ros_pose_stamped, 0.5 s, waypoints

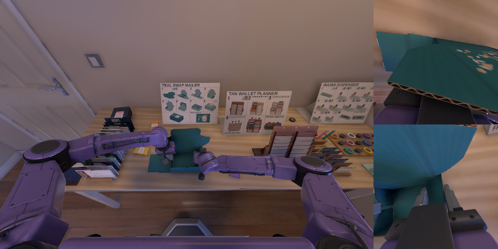R 489 -77 60, 64 6 -77, 5 -100 -4, 44. L 466 89 64, 3 -18 -98, 3 -98 18, 0. Base. Head 0 48. Camera 124 -1 714, 67 0 -74, 0 -100 0
right_pose: {position: {x: 0.4886, y: -0.0770, z: 0.0605}, orientation: {x: -0.940, y: -0.019, z: -0.339, w: 0.028}}
right_gripper: {position: 0.0436}
left_pose: {position: {x: 0.4661, y: 0.0890, z: 0.0636}, orientation: {x: 0.996, y: 0.017, z: 0.013, w: 0.092}}
left_gripper: {position: 0.0000}
base: {forward: 0.0000, left: 0.0000, turn_left: 0.000}
head: {pan: 0.000, tilt: 0.836}

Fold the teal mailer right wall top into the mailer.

right_pose: {position: {x: 0.4896, y: -0.0884, z: 0.0363}, orientation: {x: -0.939, y: -0.023, z: -0.344, w: 0.015}}
right_gripper: {position: 0.0318}
left_pose: {position: {x: 0.4652, y: 0.0908, z: 0.0504}, orientation: {x: 0.996, y: 0.018, z: 0.004, w: 0.088}}
left_gripper: {position: 0.0004}
head: {pan: -0.001, tilt: 0.835}
